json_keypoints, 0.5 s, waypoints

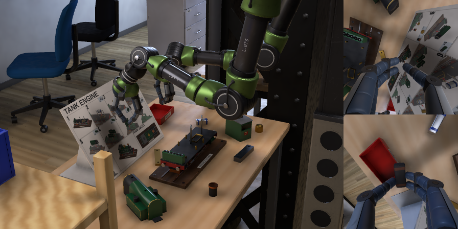R 614 -168 970, 8 -7 -99, -91 40 -10, 17, tips 0 -17 145, 12 17 147, -12 17 146. L 551 190 1042, 0 0 -100, 95 30 0, 7, tips 0 13 145, 12 -12 146, -12 -12 147. Base. Camera -315 1427 1756, 44 -79 -42, -88 -48 -2
{"right": {"points": [604.4, -159.9, 1089.2, 630.9, -175.5, 971.8, 597.6, -161.0, 968.0], "thumb": [0.0, -17.0, 144.9], "index": [11.5, 16.7, 146.6], "middle": [-11.5, 16.6, 146.3]}, "left": {"points": [551.6, 189.1, 1162.4, 564.3, 193.6, 1042.4, 538.5, 185.4, 1042.4], "thumb": [0.0, 12.7, 145.1], "index": [11.5, -11.5, 146.5], "middle": [-11.5, -11.6, 146.5]}, "base": [0.0, 0.0, 0.000]}

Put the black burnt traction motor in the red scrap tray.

{"right": {"points": [660.7, -207.2, 1054.4, 682.3, -224.0, 937.1, 664.9, -211.3, 934.1], "thumb": [0.0, -2.8, 139.3], "index": [11.5, 3.9, 142.4], "middle": [-11.5, 4.9, 142.4]}, "left": {"points": [551.8, 189.1, 1162.3, 564.7, 193.6, 1042.3, 538.3, 185.3, 1042.3], "thumb": [0.0, 13.1, 145.3], "index": [11.5, -11.2, 146.2], "middle": [-11.5, -12.0, 146.8]}, "base": [0.1, 0.0, 0.000]}
